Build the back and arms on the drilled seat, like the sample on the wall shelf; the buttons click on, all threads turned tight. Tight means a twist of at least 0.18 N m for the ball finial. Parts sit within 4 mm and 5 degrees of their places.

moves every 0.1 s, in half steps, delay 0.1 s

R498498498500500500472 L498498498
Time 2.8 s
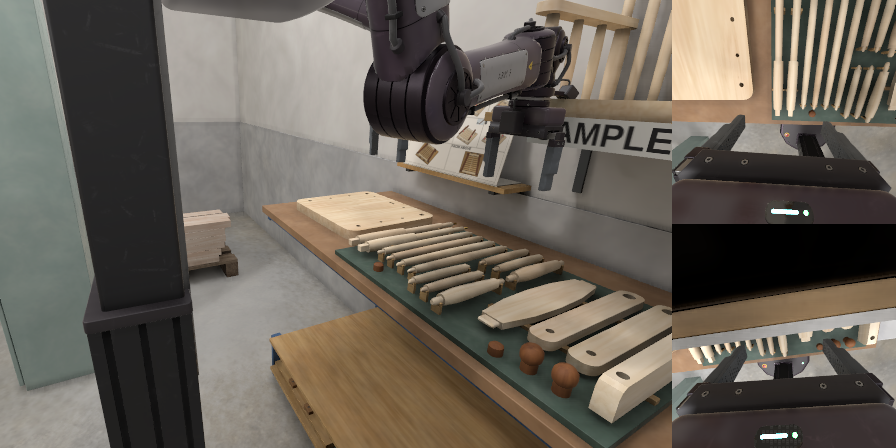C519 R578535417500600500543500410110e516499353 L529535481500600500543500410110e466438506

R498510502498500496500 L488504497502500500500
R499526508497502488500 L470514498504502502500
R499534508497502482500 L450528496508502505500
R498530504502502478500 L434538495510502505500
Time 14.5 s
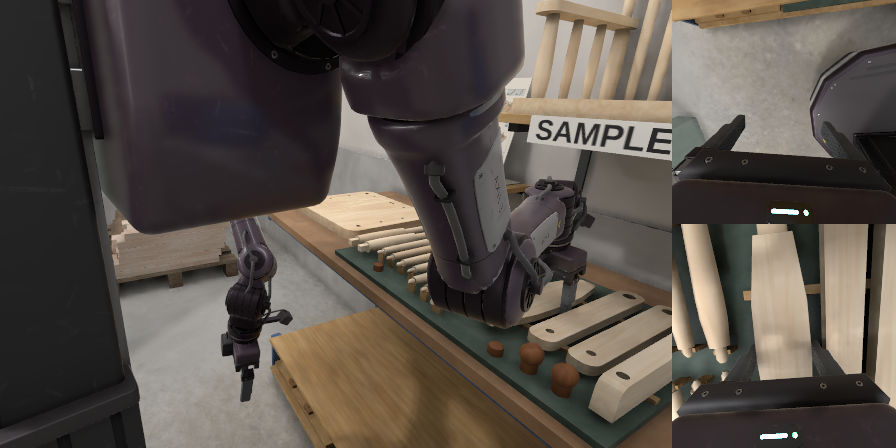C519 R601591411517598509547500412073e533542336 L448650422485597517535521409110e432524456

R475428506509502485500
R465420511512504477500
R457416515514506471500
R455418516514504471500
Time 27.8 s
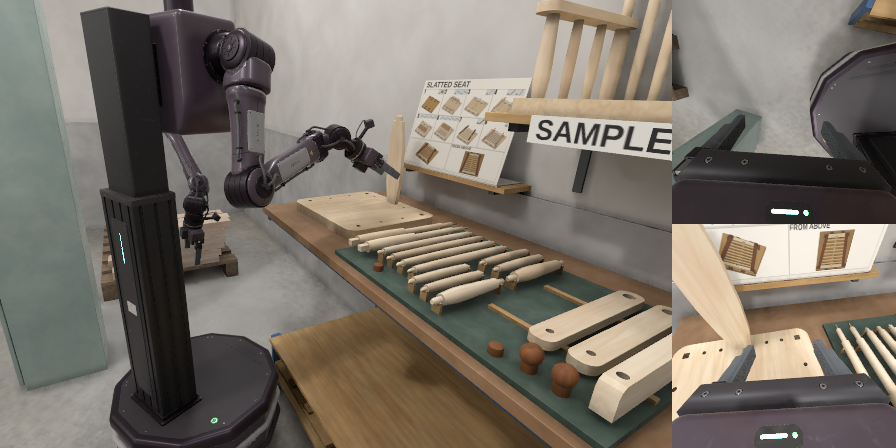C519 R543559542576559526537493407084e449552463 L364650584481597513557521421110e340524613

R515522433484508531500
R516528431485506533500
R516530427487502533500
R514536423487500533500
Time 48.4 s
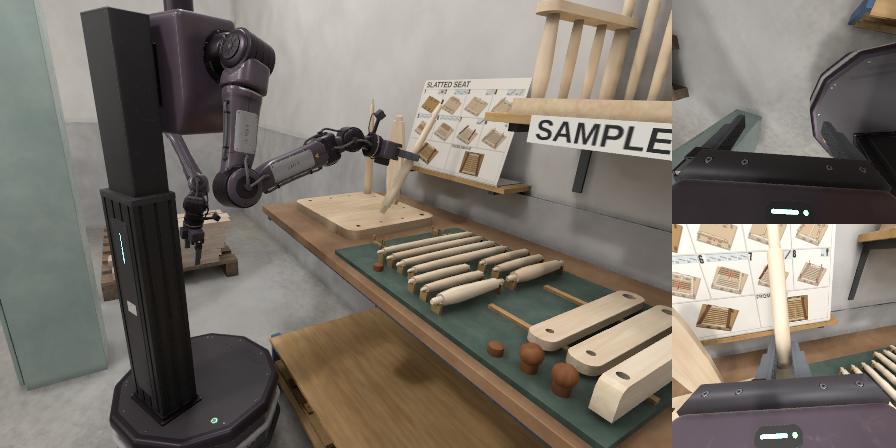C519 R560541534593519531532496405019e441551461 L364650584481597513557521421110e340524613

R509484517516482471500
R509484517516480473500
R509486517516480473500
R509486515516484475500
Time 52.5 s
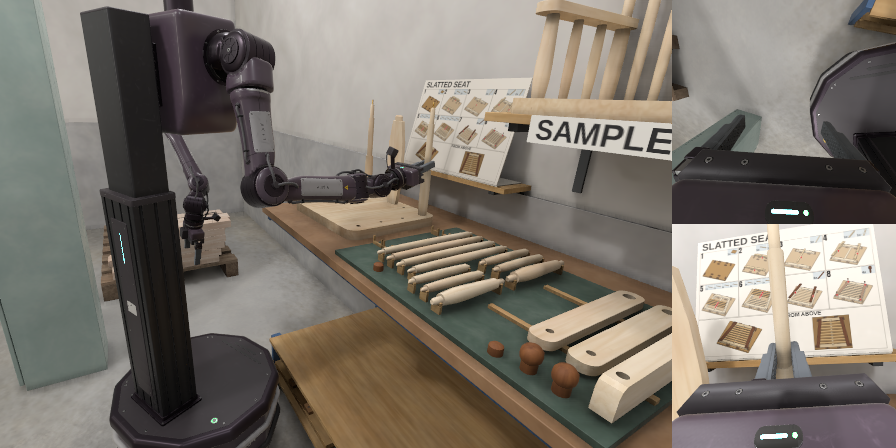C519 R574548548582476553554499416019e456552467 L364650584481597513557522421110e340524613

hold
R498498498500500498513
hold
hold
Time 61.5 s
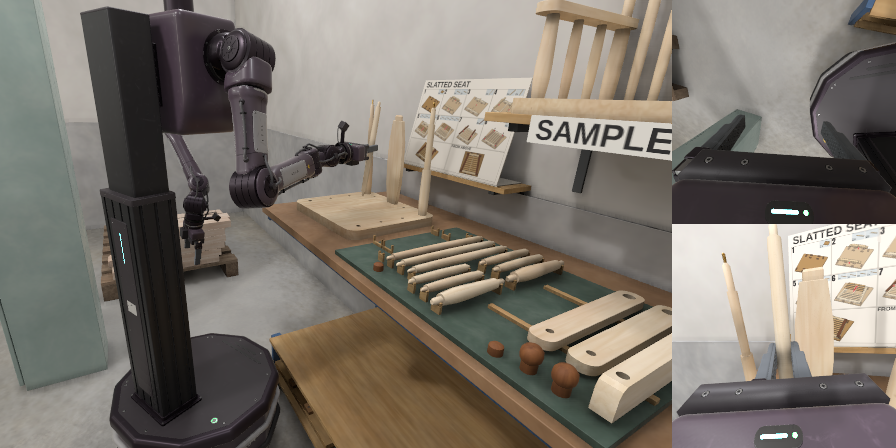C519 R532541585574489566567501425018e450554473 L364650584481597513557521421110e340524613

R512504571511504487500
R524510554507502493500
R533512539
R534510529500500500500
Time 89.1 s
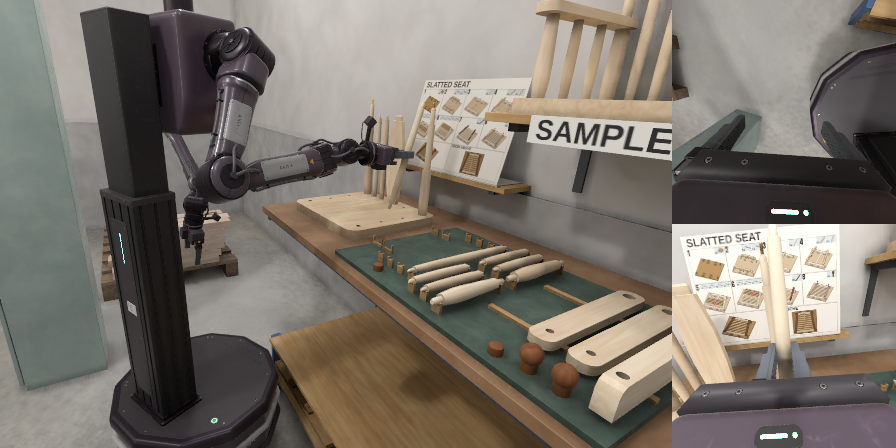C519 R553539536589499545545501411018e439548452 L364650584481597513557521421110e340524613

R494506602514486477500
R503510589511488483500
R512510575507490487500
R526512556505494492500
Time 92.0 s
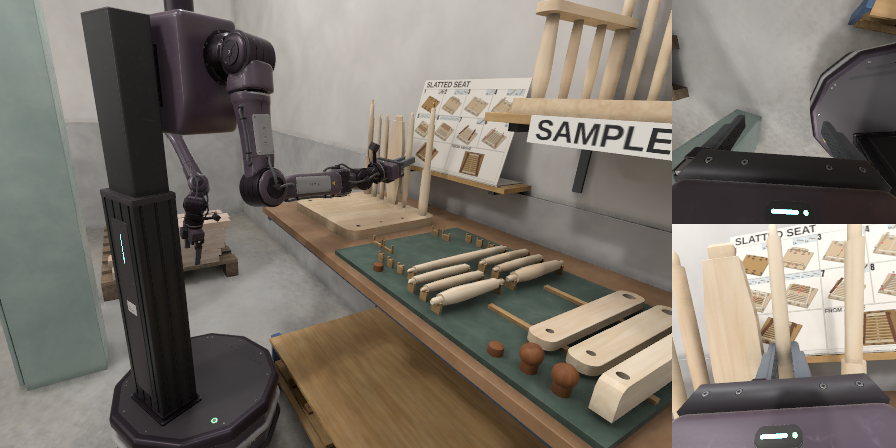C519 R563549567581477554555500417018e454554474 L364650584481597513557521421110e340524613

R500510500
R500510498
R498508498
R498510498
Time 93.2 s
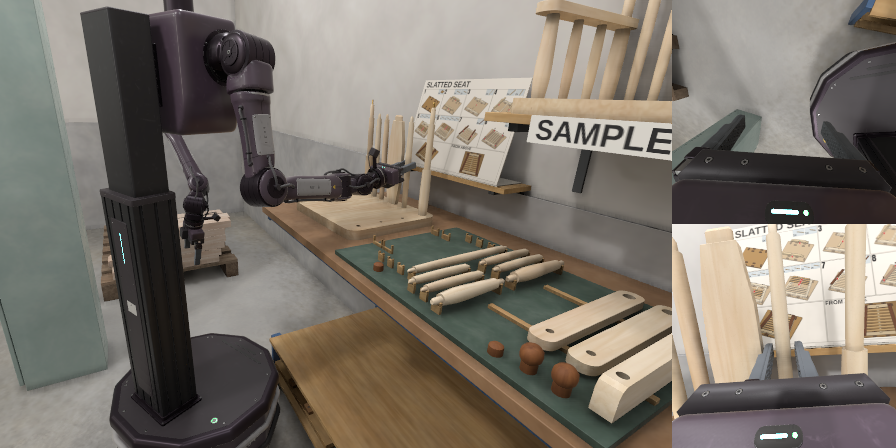C519 R563553567581477554556500417029e454554474 L364650584481597513557521421110e340524613

R492496495
R479494486500502500500
R464494475
R454494470
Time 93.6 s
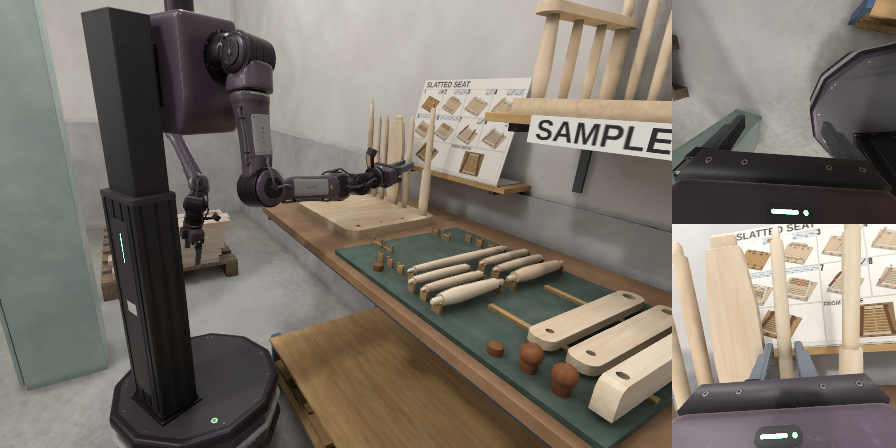C519 R559552564581478554555500416029e451554471 L364650584481597513557522421110e340524613

R453494466
R463496467498500504500
R479504464495500508500
R497512460493502513500
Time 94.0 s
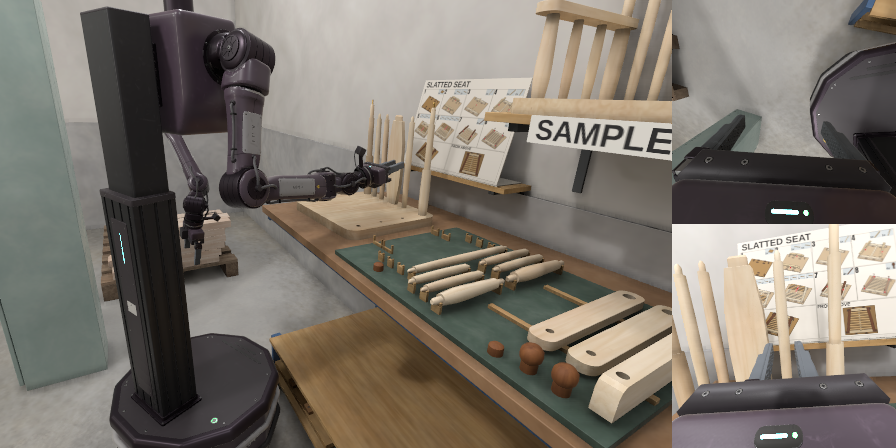C519 R551552557582481554555500416029e443552463 L364650584481597513557521421110e340524613

R510520453488502519500
R520526445484502527500
R525530438482502531500
R525530432482502531500
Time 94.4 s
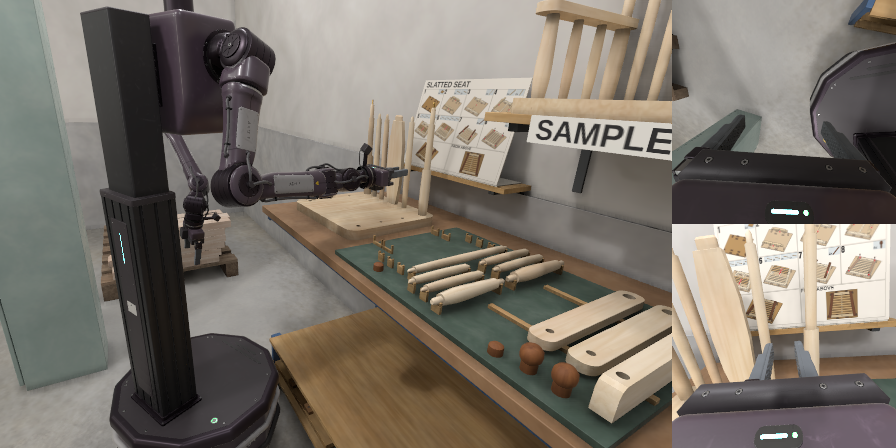C519 R554557546584503553553501415029e443549454 L364650584481597513557521421110e340524613

R528530428482502531500
R530528426481502533500
R530526422479502532500e532466450
R531524418480504530500e536464453
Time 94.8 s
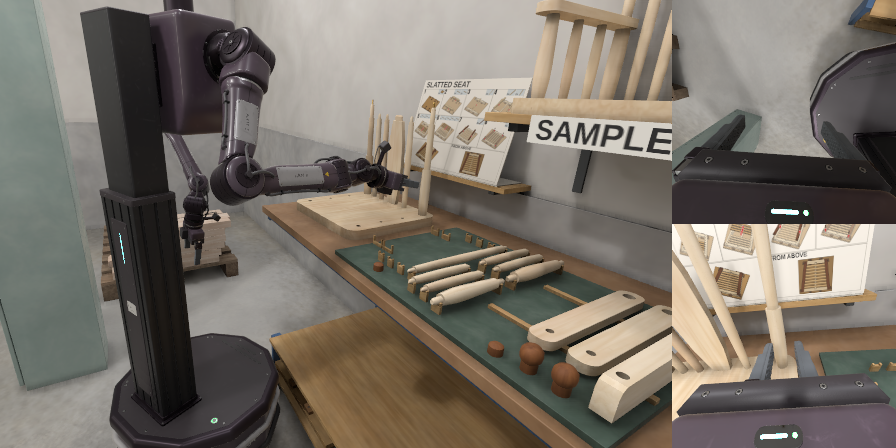C519 R561564529581531550552501415029e447542443 L364650584481597513557522421110e340524613

R533522416480504530500
R533522414480504530500
R533522412480504530500
R531520410479504532500
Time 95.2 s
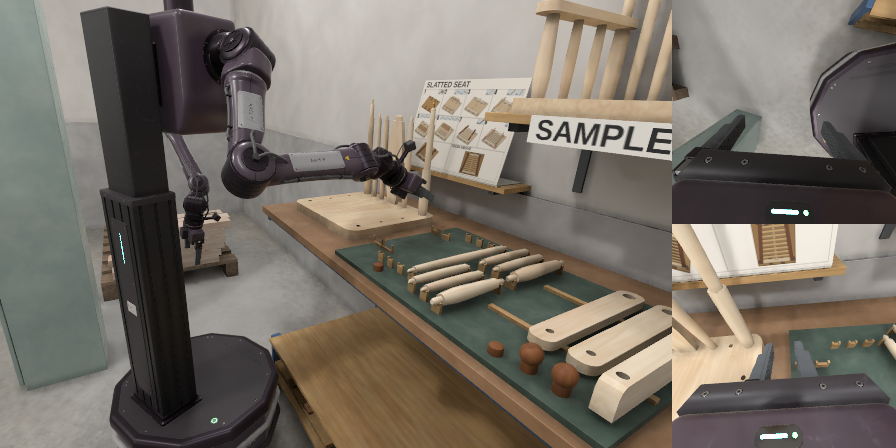C519 R568569511573555541549500413029e456535436 L364650584481597513557522421110e340524613

R527520408479504532500
R521520407481504533500
R517520407481502533500
R513520407481500533500
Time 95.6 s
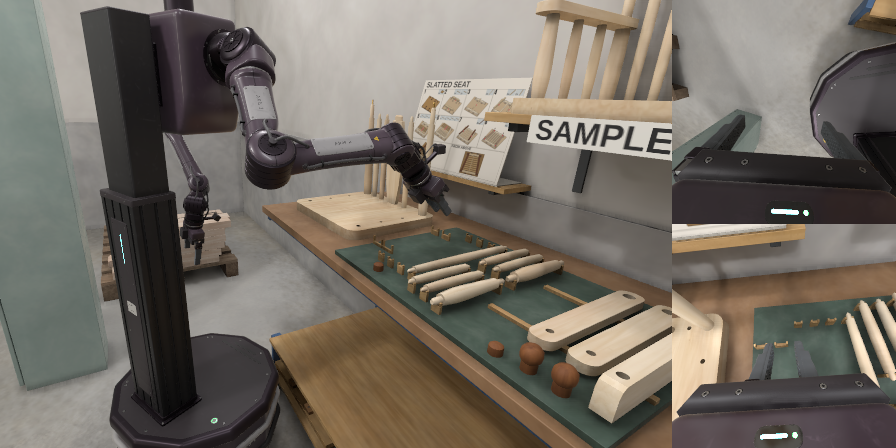C519 R574574490557577529547499412029e468529433 L364650584481597513557522421110e340524613

R512522405481500535500
R510522402483500535500
R506520404483500533500
R503518412484500531500e562440503
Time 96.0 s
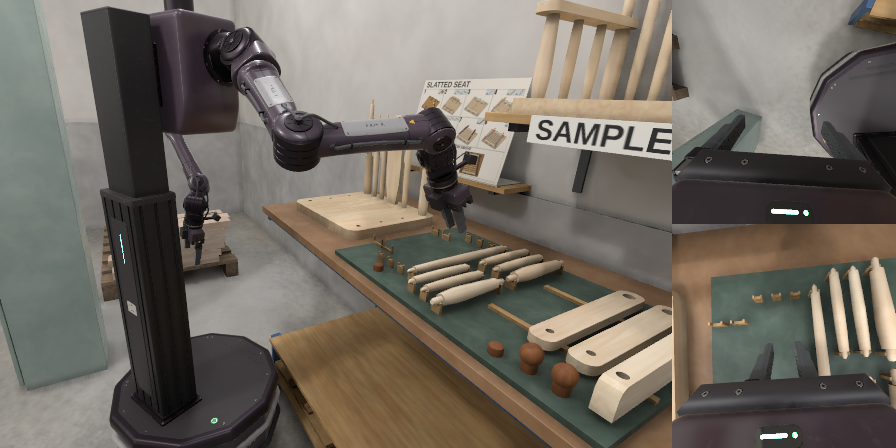C519 R576579469536592519547500412029e481518432 L364650584481597513557522421110e340524613

R500514422486498527500e556432500
R499510440488498519500e546440502
R499506460491500513500e534454505
R497502482e520474504
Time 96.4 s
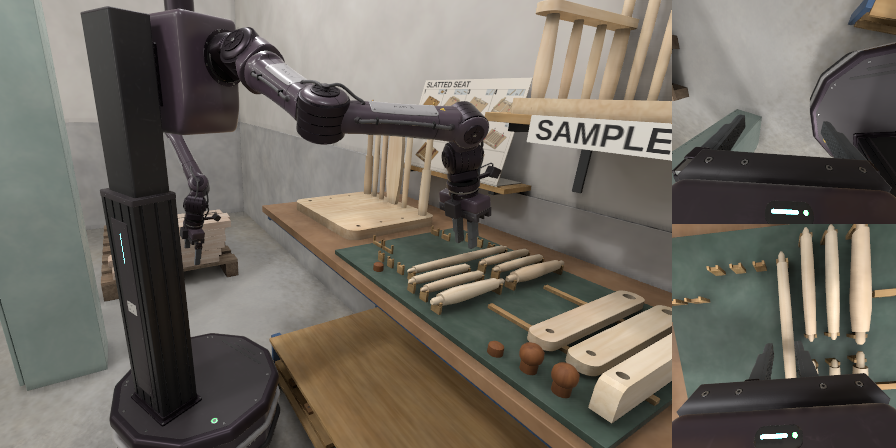C519 R577582455520597511548500412029e491506433 L364650584481597513557522421110e340524613

hold
R496498500
hold
hold
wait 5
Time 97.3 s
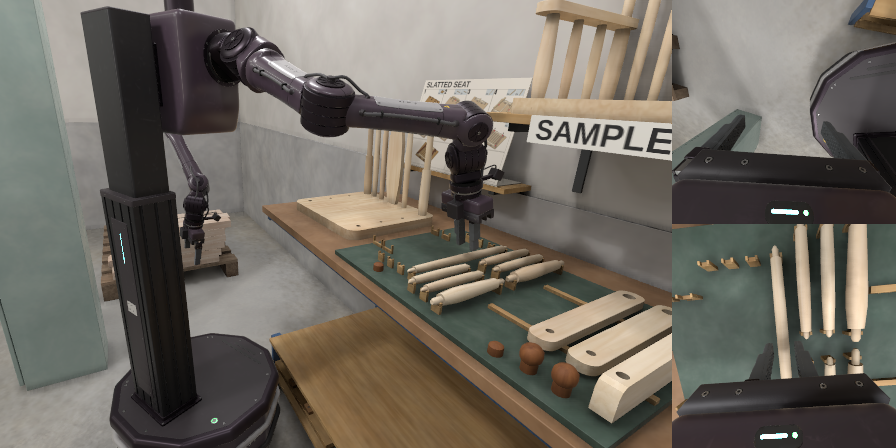C519 R577582455520597511547500412029e492505433 L364650584481597513557522421110e340524613

R496496502
hold
hold
R498512502
R498528502
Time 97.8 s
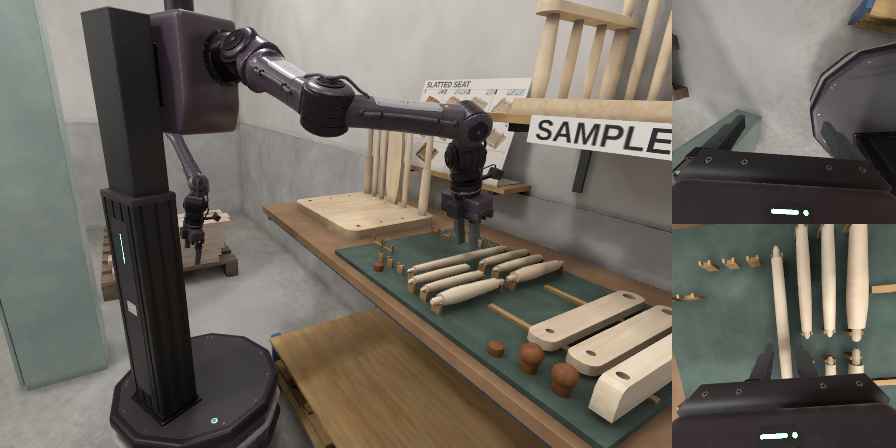C519 R577582455520597511547500412029e492505433 L364650584481597513557522421110e340524613

R496534502
R496534502
R496530502
R498522500
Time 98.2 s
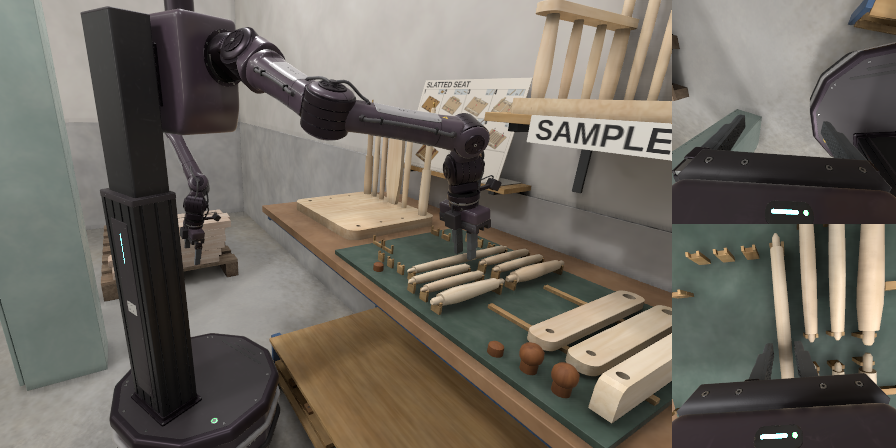C519 R577590456520597510547500412029e492507434 L364650584481597513557522421110e340524613

R498512500
hold
hold
hold
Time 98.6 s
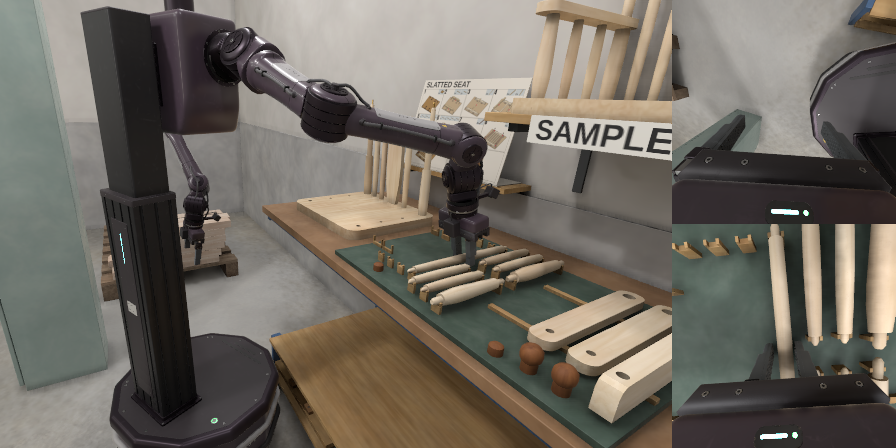C519 R577593456520597511547500412029e492508434 L364650584481597513557522421110e340524613

R496496498500500500470
hold
R498498500
hold
hold
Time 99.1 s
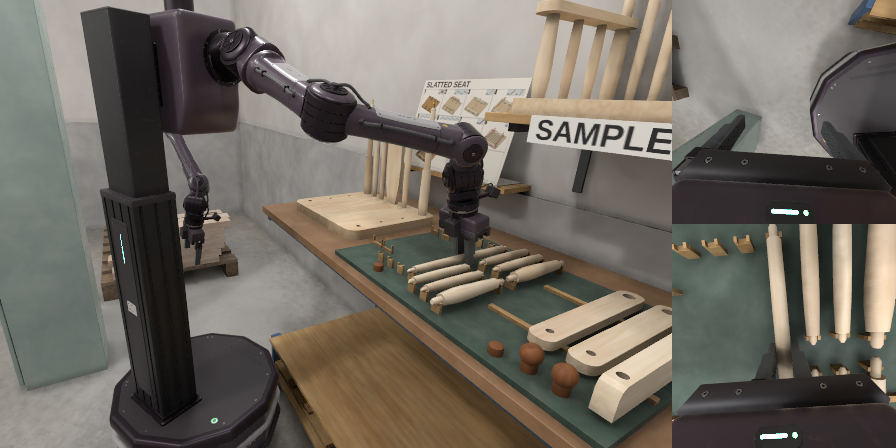C519 R577592455520597510547500412018e492508434 L364650584481597513557522421110e340524613

hold
R496488502
R496468502
R495446508502498498500
R493436513502498496500
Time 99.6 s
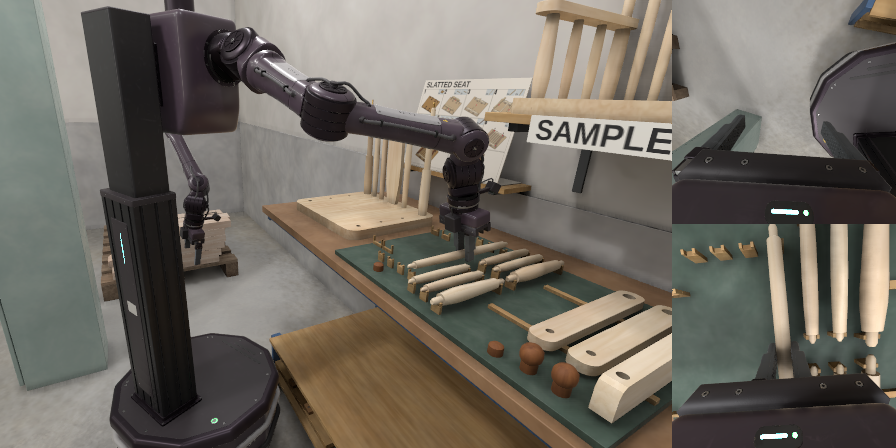C519 R577586456520597511548500412018e491507433 L364650584481597513557522421110e340524613

R486436527505496490500
R482440545509494485500
R475444560512494479500
R470442576514492475500
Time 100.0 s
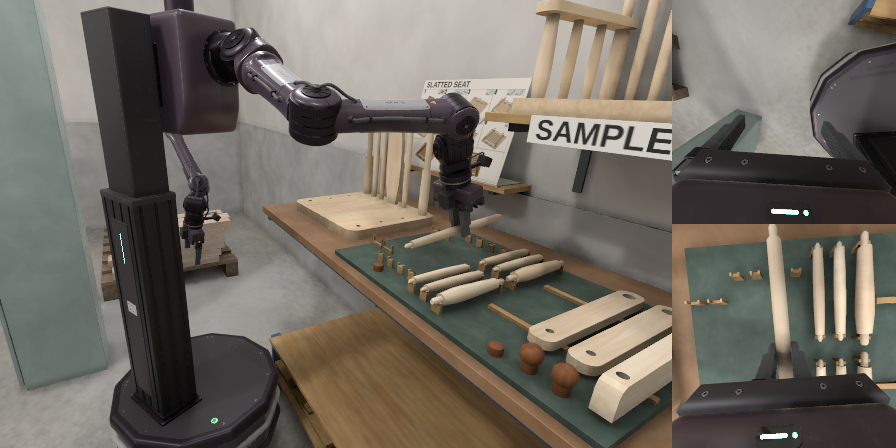C519 R573573466530594517551500414018e483511429 L364650584481597513557522421110e340524613

R469442582516490471500
R471442584518492469500
R472448580520494470500
R472452574520496470500
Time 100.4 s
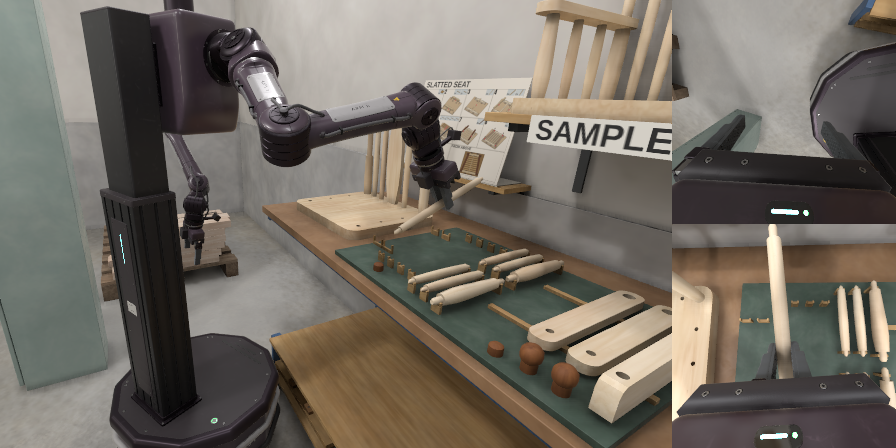C519 R567562483549582531555498417018e470521428 L364650584481597513557522421110e340524613

R475456568520498470500e433542507
R475458564523500468500e431542513
R477460560521500468500e428544520
R477460558521500468500e430544526
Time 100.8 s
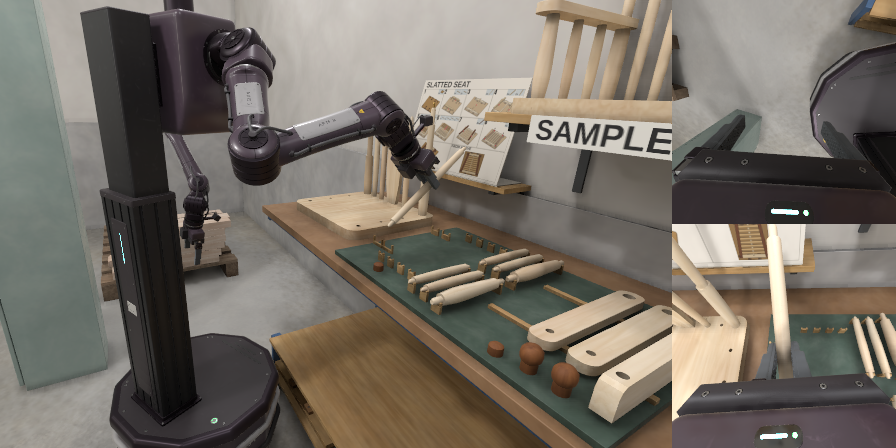C519 R562553498566562542555498417018e455530431 L364650584481597513557522421110e340524613

R477462558520502470500e431540533
R479466559520502470500
R481468559521502468500
R483470561521500468500
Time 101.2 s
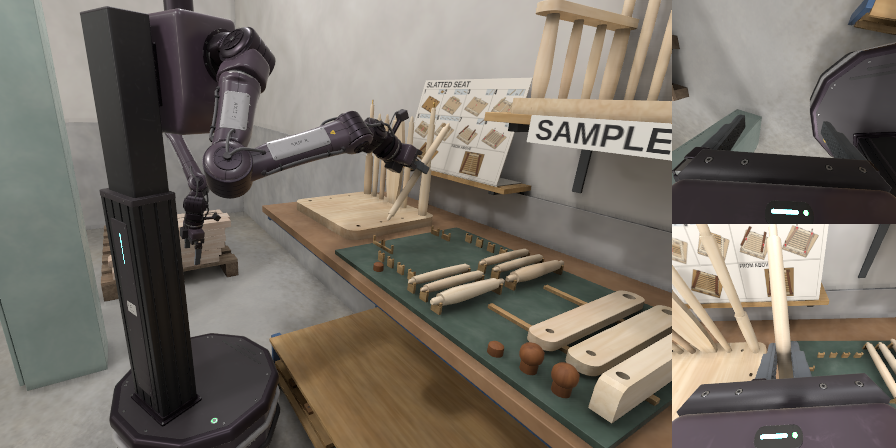C519 R558545511578538549554498416018e440539439 L364650584481597513557522421110e340524613

R487472563521500468500
R489476567521498468500
R492484574520496470500
R498490580522494472500
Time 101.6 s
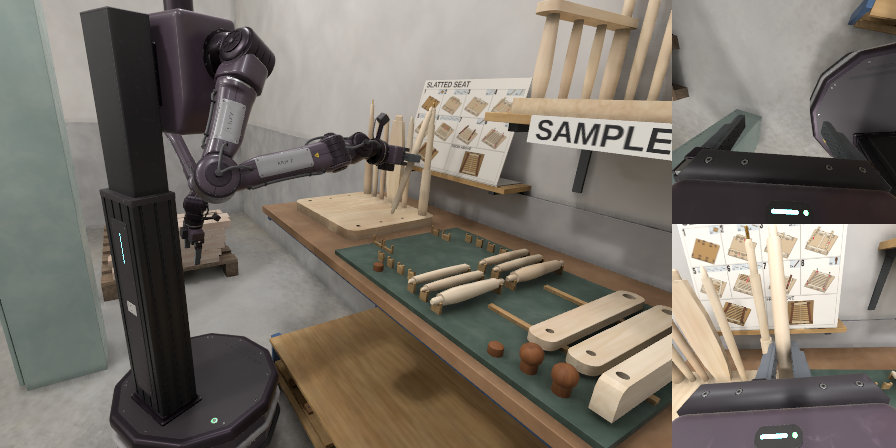C519 R556541527583511554555498416018e433546451 L364650584481597513557522421110e340524613

R501496582522492472500
R503500583522492474500
R510504577520492478500
R519506570515492483500
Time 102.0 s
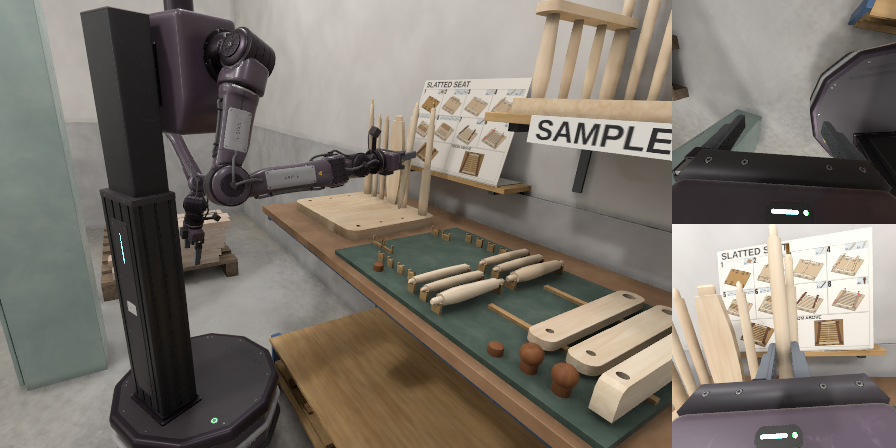C519 R558541545580485558559500419018e438552464 L364650584481597513557521421110e340524613

R525508558509494489500
R532512547504498494500
R535512533502500498500
R530510524
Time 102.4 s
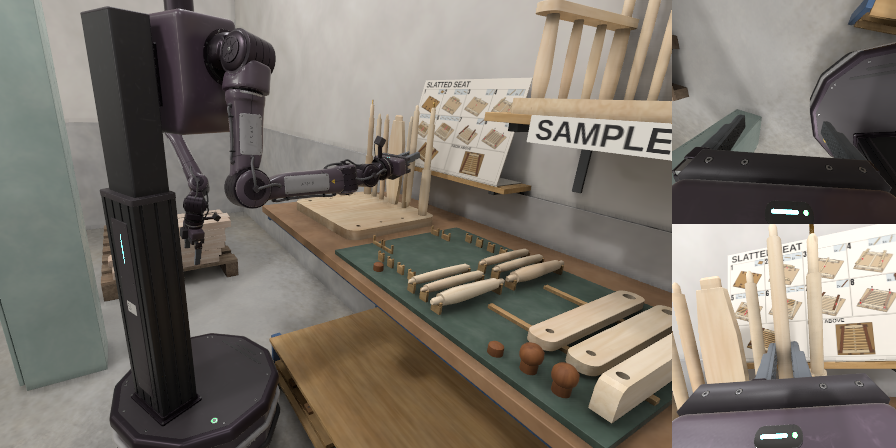C519 R565543556577478559561500421018e447554473 L364650584481597513557522421110e340524613

R521506516
R508502505500500500500
R500500498
hold
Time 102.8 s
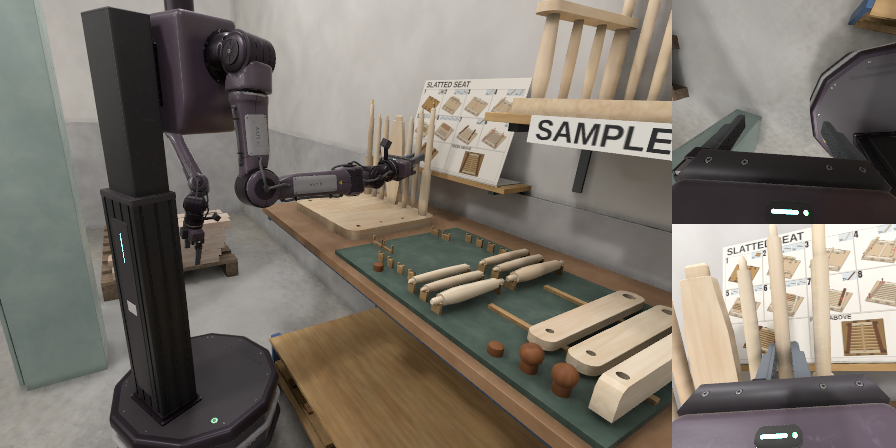C519 R568544558577478559561500421018e450555475 L364650584481597513557522421110e340524613

hold
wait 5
R500500498
hold
hold
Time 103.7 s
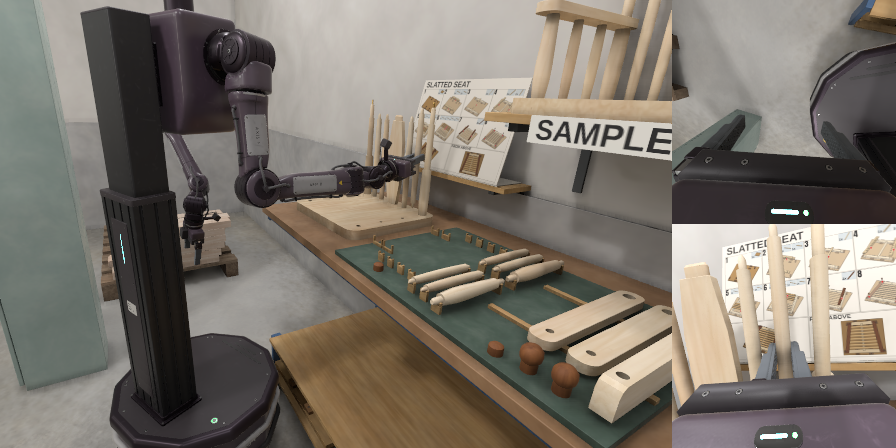C519 R568545558577478559561500421018e450555475 L364650584481597513557522421110e340524613

hold
R498500496
R498504496
R498508496
R498510496500500498500
R498510498
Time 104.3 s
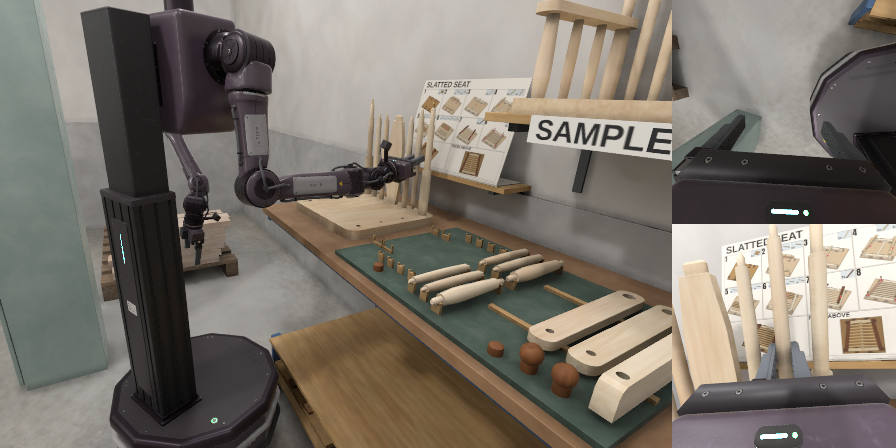C519 R568546558577478559561500421018e450555475 L364650584481597513557522421110e340524613

R500510498
R500510498
R498510498
R498510498
